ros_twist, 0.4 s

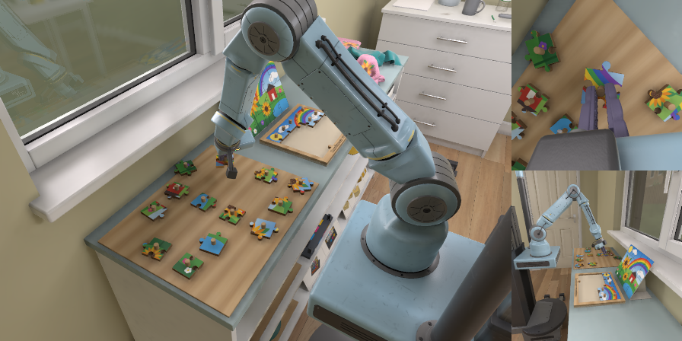R 574 -57 881, 38 -27 -88, -56 -83 0, 10. Base. Camera 72 604 1504, 40 -67 -63, -86 -51 0

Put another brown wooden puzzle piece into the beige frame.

twist: {linear: {x: -0.067, y: -0.269, z: -0.001}, angular: {x: 0.01, y: -0.01, z: -0.48}}
gripper: {position: 0.007}
cmd_vel: {linear: {x: 0.000, y: 0.000}, angular: {z: 0.000}}
